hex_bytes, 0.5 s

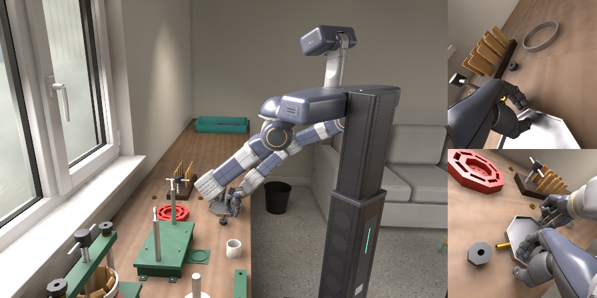R 48 717 1241, 0 100 0, -62 0 78, 22, tips 15 28 124, 24 65 125, 6 65 125, -10 40 66, -21 39 60. L -19 717 1383, 0 100 0, 62 0 -78, 22, tips 15 -28 124, 24 -65 125, 6 -65 126, -10 -40 66, -21 -39 59. Base. Camera 735, 0 31 95, 100 -1 0

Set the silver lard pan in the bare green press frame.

800800800800800800F0E8018508008007B18018007987FB800800800800800800800800800800800800EB47FB7C880280085080180085D7FB800800800800800800800800800
